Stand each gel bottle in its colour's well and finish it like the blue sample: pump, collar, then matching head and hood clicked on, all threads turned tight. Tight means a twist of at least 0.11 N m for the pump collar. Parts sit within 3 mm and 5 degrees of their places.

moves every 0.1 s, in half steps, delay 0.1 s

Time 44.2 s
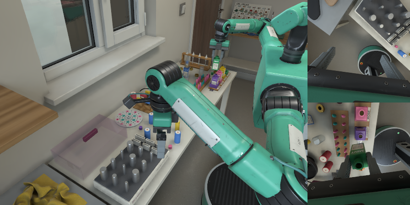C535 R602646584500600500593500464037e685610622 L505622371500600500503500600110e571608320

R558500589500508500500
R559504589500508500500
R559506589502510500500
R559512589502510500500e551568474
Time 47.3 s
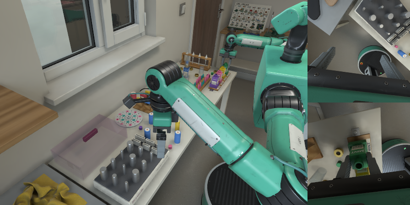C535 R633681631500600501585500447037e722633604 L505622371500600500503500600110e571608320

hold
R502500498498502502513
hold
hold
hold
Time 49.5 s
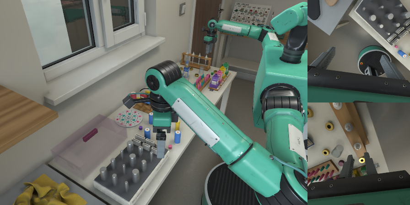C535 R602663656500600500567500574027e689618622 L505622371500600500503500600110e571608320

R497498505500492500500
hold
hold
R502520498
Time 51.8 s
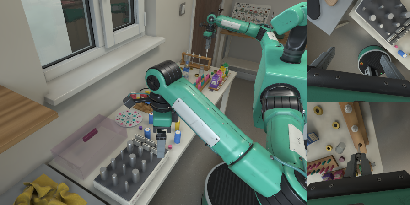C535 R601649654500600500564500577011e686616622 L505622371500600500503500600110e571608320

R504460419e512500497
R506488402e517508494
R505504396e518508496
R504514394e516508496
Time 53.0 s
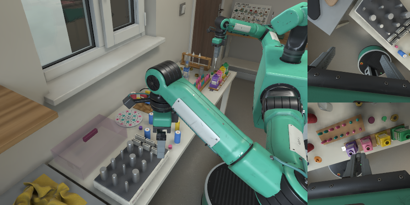C535 R603648592500600501564500577011e688616622 L505622371500600500503500600110e571608320

R502506448
R502502471e490486500
hold
hold
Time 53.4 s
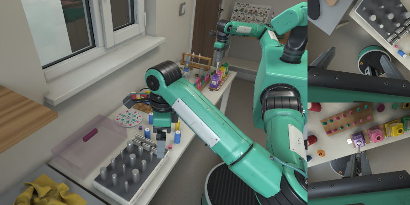C535 R603649583500600500564500577011e686614622 L505622371500600500503500600110e571608320

hold
hold
R502500500
hold
R502500500
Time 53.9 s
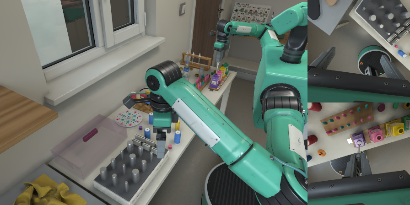C535 R603649583500600500564500577011e686614622 L505622371500600500503500600110e571608320

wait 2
R502520502
R502542502
R504560501
R502568500
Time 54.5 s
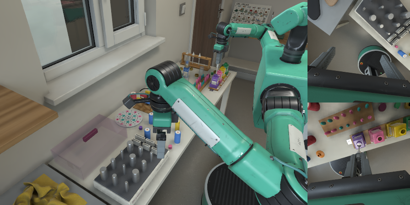C535 R603655583500600500564500577011e687616622 L505622371500600500503500600110e571608320

R502566500
R502558500
R502542500
R502528500
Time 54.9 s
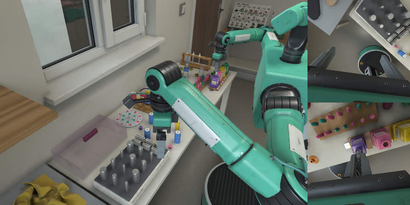C535 R603669583500600500564500577011e688618622 L505622371500600500503500600110e571608320

R502514500
hold
hold
R502502502500500500513
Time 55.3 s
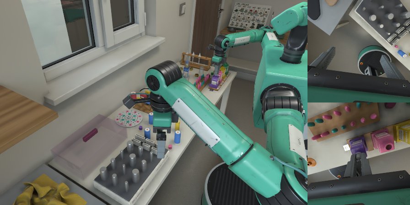C535 R603672583500600500564500577011e689618622 L505622371500600500503500600110e571608320

hold
hold
hold
hold
hold
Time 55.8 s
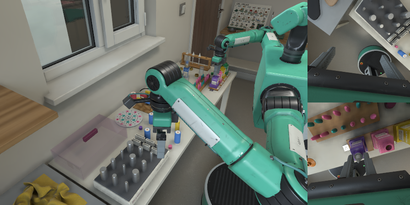C535 R603672583500600500564500577024e689619622 L505622371500600500503500600110e571608320

R502498500
hold
R502496500
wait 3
R500478500
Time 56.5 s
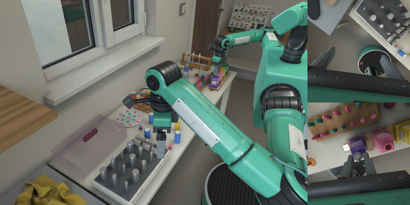C535 R603672583500600500564500577024e689619622 L505622371500600500503500600110e571608320

R501454504
R499438523
R494438545500500500503
R489458568
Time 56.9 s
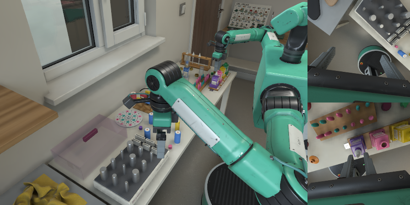C535 R603662587500600500564500577024e689618621 L505622371500600500503500600110e571608320

R487486585
R485500594
R485506596
R485506596
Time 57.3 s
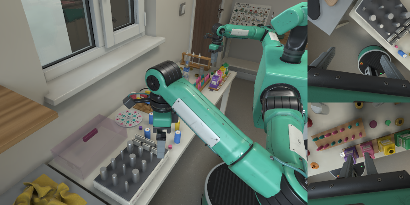C535 R599659605500600499564500577027e690618621 L505622371500600500503500600110e571608320

R485506596
R485508596
R485508596
R485506596
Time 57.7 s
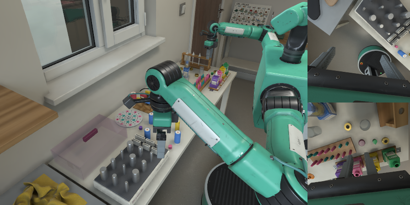C535 R596660626500600499564500577027e688618622 L505622371500600500503500600110e571608320

R483506596e473486506 Le498498502
R483506596e469484507
R485504594e464482506
R487506587e463486507
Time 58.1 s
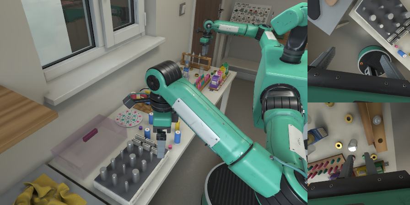C535 R592662647500600499564501577027e681615623 L505622371500600500503500600110e571608320

R488502574502500502500
R489502560
R492502545
R497500523
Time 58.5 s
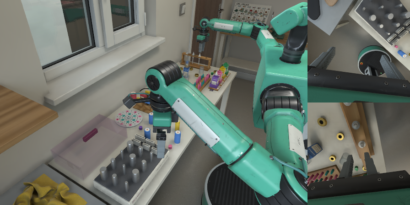C535 R590663662500600499564501577027e675613624 L505622371500600500503500600110e571608320

hold
hold
hold
hold
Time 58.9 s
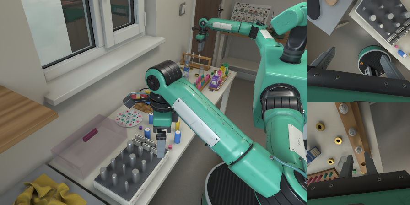C535 R590663664500600500564500577027e675613624 L505622371500600500503500600110e571608320

hold
R500520500
R498540500
R500544500
